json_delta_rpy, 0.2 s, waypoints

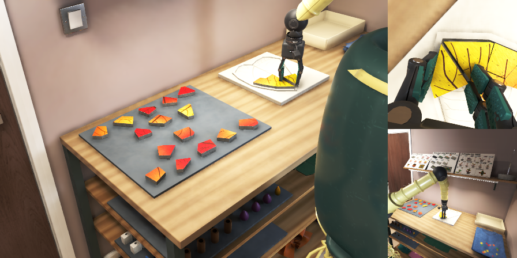R 635 -480 55, 0 0 -100, 89 46 0, 54. Base. Camera -217 861 855, 60 -57 -56, -70 -71 -3

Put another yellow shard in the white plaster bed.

{"arm": {"position": {"x": -1.2, "y": 1.2, "z": -7.3}, "rotation": {"roll": 2.9, "pitch": -3.2, "yaw": -0.1}, "grip": 0.40}, "base": {"forward": -0.2, "left": 0.0, "turn_left": 0.0}}
